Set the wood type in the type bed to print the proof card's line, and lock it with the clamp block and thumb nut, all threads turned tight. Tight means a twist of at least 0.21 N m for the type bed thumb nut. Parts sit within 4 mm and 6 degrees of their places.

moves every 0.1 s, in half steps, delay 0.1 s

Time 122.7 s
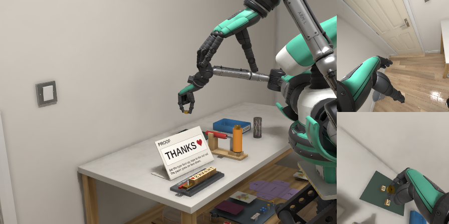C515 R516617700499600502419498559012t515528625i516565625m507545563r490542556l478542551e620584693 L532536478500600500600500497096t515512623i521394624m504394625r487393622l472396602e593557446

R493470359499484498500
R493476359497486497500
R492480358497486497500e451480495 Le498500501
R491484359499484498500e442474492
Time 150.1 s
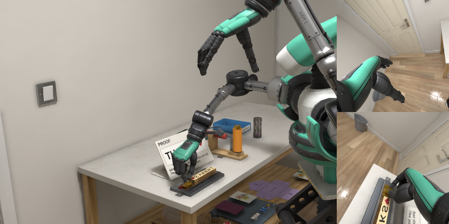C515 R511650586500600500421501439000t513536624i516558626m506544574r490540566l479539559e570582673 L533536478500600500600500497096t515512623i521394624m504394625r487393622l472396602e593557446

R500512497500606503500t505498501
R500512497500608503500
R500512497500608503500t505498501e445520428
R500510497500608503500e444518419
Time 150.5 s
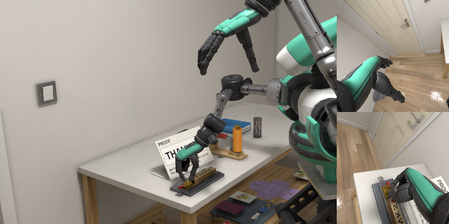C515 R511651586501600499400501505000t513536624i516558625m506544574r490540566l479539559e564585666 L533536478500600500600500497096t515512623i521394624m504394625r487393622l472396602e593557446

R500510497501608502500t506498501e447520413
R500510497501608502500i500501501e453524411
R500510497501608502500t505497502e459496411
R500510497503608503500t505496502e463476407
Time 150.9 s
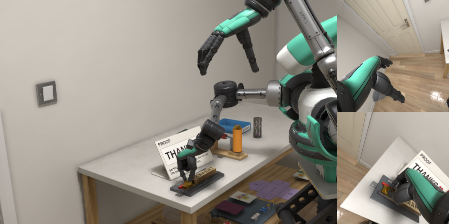C515 R511651586501600499429502571000t515537624i516559626m506544574r490540566l479539559e555588651 L533536478500600500600500497096t515512623i521394624m504394625r487393622l472396602e593557446

R499504498504582502500e476480433
R497496500503542500500t504494502
R496492498501484502500t503493502i500498499
R494492500500428503500t500495501i500498499e516470545
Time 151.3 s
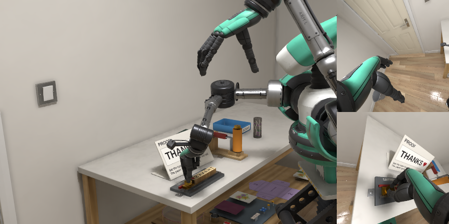C515 R511650586501600500467501595003t519534625i516560626m506544574r490540566l479539559e550585639 L533536478500600500600500497096t515512623i521394624m504394625r487393622l472396602e593557446

R498496501498392501500t497501499e529462576
R501498502500380500500t497503499i500501500
R503500500500378500500t497503499e548478591
R500500500500378500500
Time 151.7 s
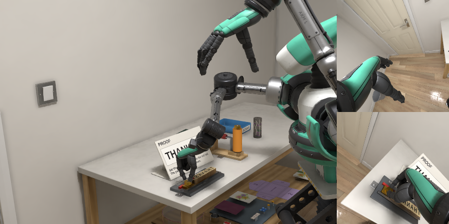C515 R511650586501600500413501550002t516534625i516558625m506544574r490540566l479539559e554580650 L533536478500600500600500497096t515512623i521394624m504394625r487393622l472396602e593557446

R500500500497378500500e564488591
R501500502497378500500
R503500500497386500500e553492560
R500498500497402500500
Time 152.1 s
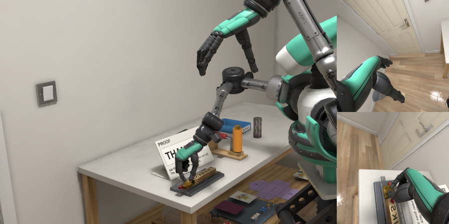C515 R511650586501600501402502479001t515535625i516559625m506544574r490540566l479539559e565577667 L532536478500600500600500497096t515512623i521394624m504394625r487393622l472396602e593557446

R500498500497414500500
R500498500497418500500
R499498498497422500500
R497498500497424500500
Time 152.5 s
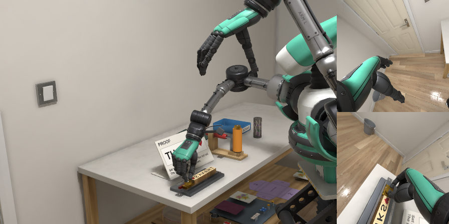C515 R511650586500600501439501421001t515535625i516559625m506544574r490540566l479539559e570576672 L533536478500600500600500497096t515512623i521394624m504394625r487393622l472396602e593557446

R499498498499418498500e486558491
R500498497499404498500e476584476
R502502499497404500500
R500510500497438500500
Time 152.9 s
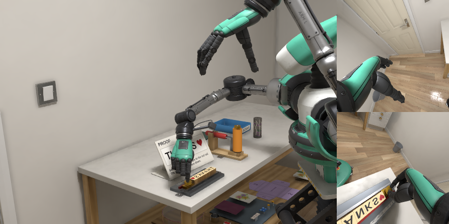C515 R511650585500600500493500400001t515535625i516559625m506544574r490540566l479539559e567586670 L533536478500600500600500497096t515512623i521394624m504394625r487393622l472396602e593557446

R500516500500488500500
R501514502502546499500
R500514503502582499500
R500514503500594500500
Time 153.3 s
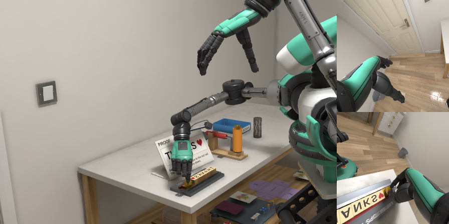C515 R511650586500600500499500400002t514535624i516559625m506544574r490540566l479539559e566590668 L533536478500600500600500497096t515512623i521394624m504394625r487393622l472396602e593556446

R500514500498588501500
R502514499498584501500e515468517
R503514500500582500500t503500500e503476503
R503514500500582500500t504500500e496492495
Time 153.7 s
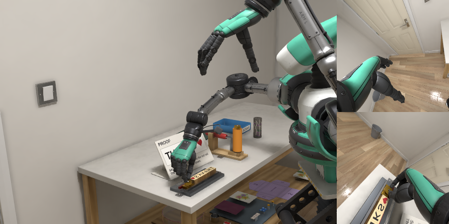C515 R511650586500600500437500422001t512535624i516559625m506544574r490540566l479539559e571585673 L533536478500600500600500497096t515512623i521394624m504394625r487393622l472396602e593557446

R502514499500590503500e487508488
R500512497498600504500t505499501e471518470
R500512497498608504500e458520455
R500512497500608503500e448518441
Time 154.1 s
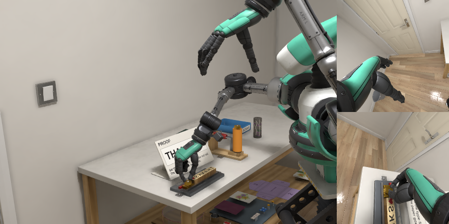C515 R511651586501600500403501474001t513535624i516559625m506544574r490540566l479539559e568584671 L533536478500600500600500497096t515512623i521394624m504394625r487393622l472396602e593557446

R500512497500608503500t506500501e442518425
R500512497500608503500e444522419
R499512498501608502500t506499501e450526413
R499512498501608502500e455518409
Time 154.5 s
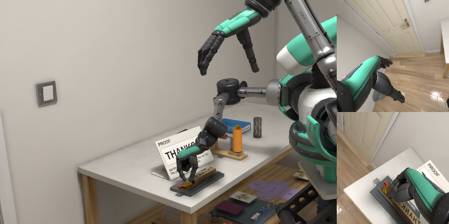C515 R511651586501600499407501537000t515536624i516559625m506544574r490540566l479539559e558587658 L533536478500600500600500497096t515512623i521394624m504394625r487393622l472396602e593557446

R499512498501608502500e459486408
R499510498504602502500t504497501e466458410
R497502500504570502500t503495501e480454438
R497494500501528502500i500498500e492460470
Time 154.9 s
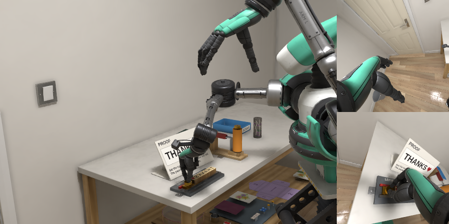C515 R511651586501600499455502589000t516538624i516560626m506544574r490540566l479539559e551585641 L533536478500600500600500497096t515512623i521394624m504394625r487393622l472396602e593557446

R496492501500472503500t502494501e504458507
R496494501501426502500t499498501e515458538
R500498503500400500500t497501500
R501498502500394500500
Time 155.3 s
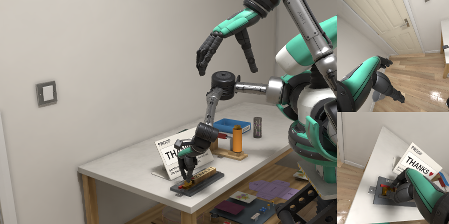C515 R511650586501600500439500580003t518533625i516558626m506544574r490540566l479539559e551577641 L532536478500600500600500497096t515512623i521394624m504394625r487393622l472396602e593557446

R500498500498394501500t498502499
R500500500500394500500
R500500500500394500500e552496580
R500500500498398501500
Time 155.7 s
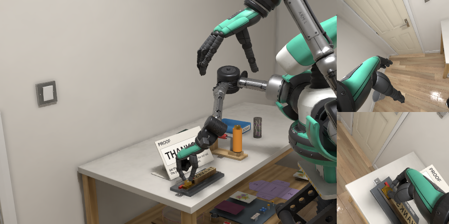C515 R511650586501600501402501519001t516535624i516558626m506544574r490540566l479539559e558575657 L533536478500600500600500497096t515512623i521394624m504394625r487393622l472396602e593557446

R500498500498430501500
R500498500498468501500
hold
R500500500497500500500
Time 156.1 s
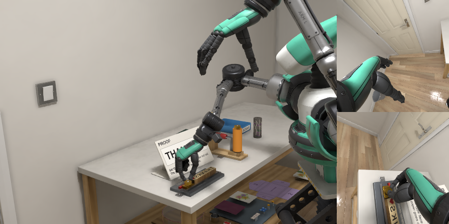C515 R511650586500600501402500478001t515535624i516558626m506544574r490540566l479539559e565574666 L533536478500600500600500497096t515512623i521394624m504394625r487393622l472396602e593557446

R500500500
hold
hold
hold
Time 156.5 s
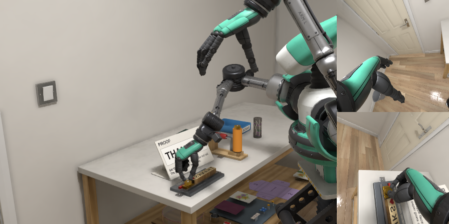C515 R511650586500600500402500479001t515535624i516558626m506544574r490540566l479539559e566575667 L533536478500600500600500497096t515512623i521394624m504394625r487393622l472396602e593557446

hold
R503500500502460499500e515490514
R504500502502422499500
R504498505500412500500e524474519
R503500503499422498500
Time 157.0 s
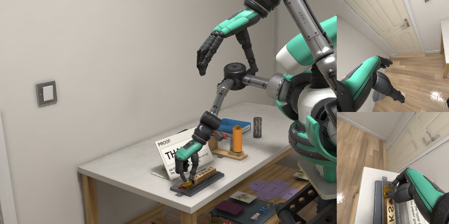C515 R511650586501600501410501456001t515535624i516558626m506544574r490540566l479539559e568573669 L533536478500600500600500497096t515512623i521394624m504394625r487393622l472396602e593556446

R500498500499428498500
R499498498499430498500e501530507
R500498497497428500500e499566511
R502498499497426500500e494586505
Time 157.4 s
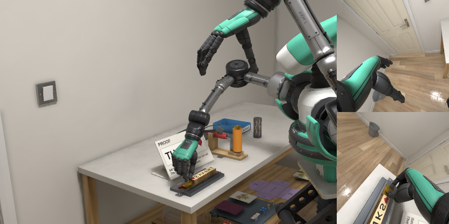C515 R511650586500600501444501417001t515535624i516558626m506544574r490540566l479539559e569572671 L533536478500600500600500497096t515512623i521394624m504394625r487393622l472396602e593556446

R501502502499416498500e482582489
R498498501500408500500
R500506500499428498500
R500514497
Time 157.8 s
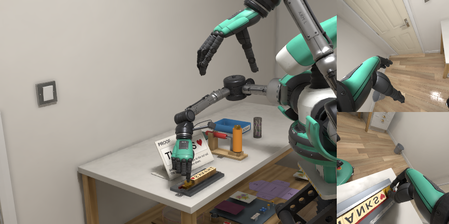C515 R511650586500600500496500400001t515535624i516558626m506544574r490540566l479539559e566587669 L533536478500600500600500497096t515512623i521394624m504394625r487393622l472396602e593557446

R502514499500524500500
R500514503501572502500i500502500
R501514504501592502500t500501500e535466536
R501512502500588500500i500501500
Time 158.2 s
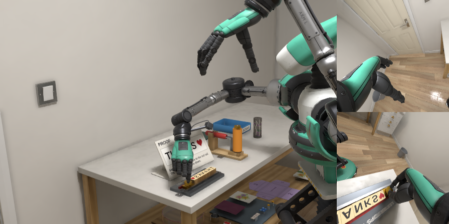C515 R511651586500600500489500401001t514535624i516558626m506544574r490540566l479539559e567588669 L533536478500600500600500497096t515512623i521394624m504394625r487393622l472396602e593557446

R502512499500582500500
R503512500500582500500t503499501e511492512
R503512500500584500500i499499500e501502502
R501512502498590501500
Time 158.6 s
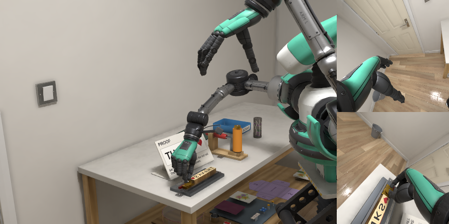C515 R511651586500600501437501422002t514535624i516559625m506544574r490540566l479539559e571581673 L533536478500600500600500497096t515512623i521394624m504394625r487393622l472396602e593557446

R501510502500598503500
R501510502500606503500
R500510500500608500500t501501500e448514444
R498510501500608500500i500499500e442512428
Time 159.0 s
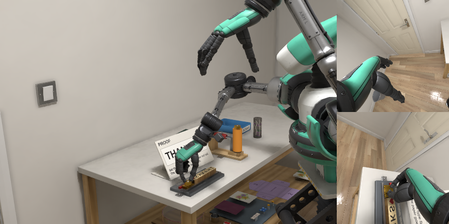C515 R511651586500600500403500476002t515535625i516559626m506544574r490540566l479539559e567584670 L533536478500600500600500497096t515512623i521394624m504394625r487393622l472396602e593556446

R500508500500608500500e443514420
R501508502501608502500e449522417
R503508500501608502500t501502499e453526413
R502508499503608500500e459510411
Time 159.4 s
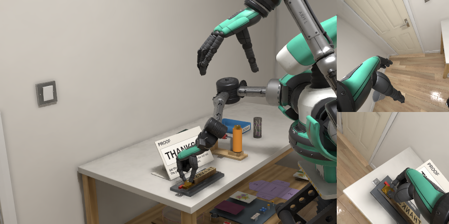C515 R511651586500600499412501547002t515534625i516558626m506544574r490540566l479539559e557587656 L533536478500600500600500497096t515512623i521394624m504394625r487393622l472396602e593557446

R502508499502608499500e465480411
R500502500501584502500e476472430
R500494500501546502500
R500490500500490500500
